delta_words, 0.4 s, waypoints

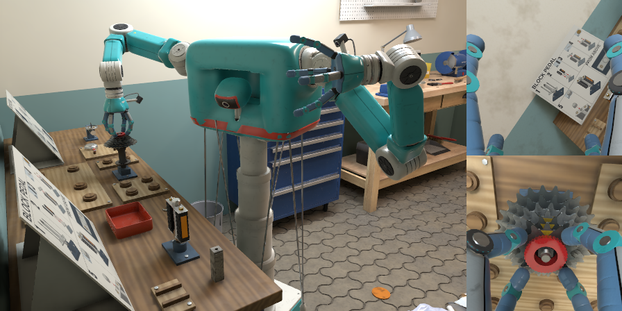R -420 369 1315, 0 100 0, -20 0 -98, 46, tips 0 -30 123, 30 0 123, 0 29 123, -30 0 123. L 126 111 771, -100 7 -2, -2 5 100, 126, tips 0 73 123, 73 0 123, 0 -73 123, -73 0 123. Base. Camera 1397, -1 34 94, 100 2 0

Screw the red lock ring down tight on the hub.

R near 1 ccw 52 open 1t500499500i500500500m500500500r500500500 L right 0 B500500500
